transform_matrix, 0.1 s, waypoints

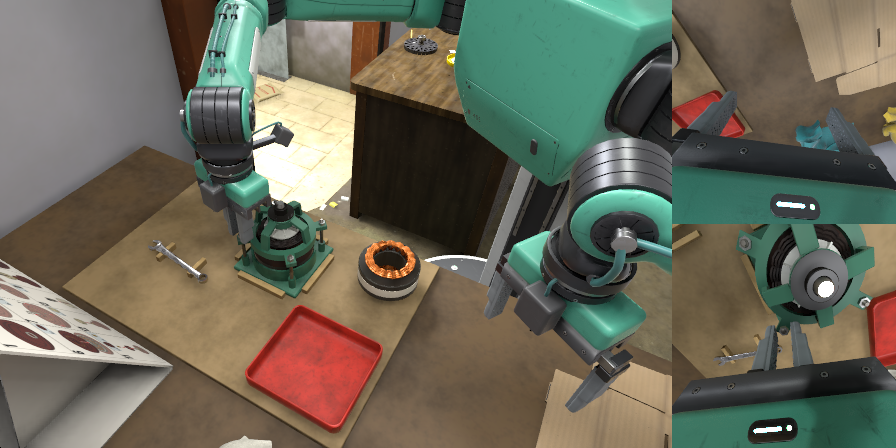R 634 -33 918, 0 -1 -100, -37 93 0, 17. L 441 369 1014, 0 0 -100, 0 100 0, 110. Base. Camera 754 502 1446, -35 -63 -69, -89 46 2
right matrix: -0.930 -0.369 -0.003 0.634 -0.369 0.930 -0.006 -0.033 0.005 -0.004 -1.000 0.918; gripper: 0.017
left matrix: -1.000 0.000 -0.003 0.441 0.000 1.000 -0.001 0.369 0.003 -0.001 -1.000 1.014; gripper: 0.110
base: 0.000 0.000 0.000

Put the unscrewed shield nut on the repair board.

right matrix: -0.993 -0.114 -0.007 0.634 -0.114 0.994 -0.004 -0.032 0.007 -0.004 -1.000 0.919
left matrix: -1.000 0.000 -0.002 0.441 0.000 1.000 0.000 0.369 0.002 0.000 -1.000 1.014
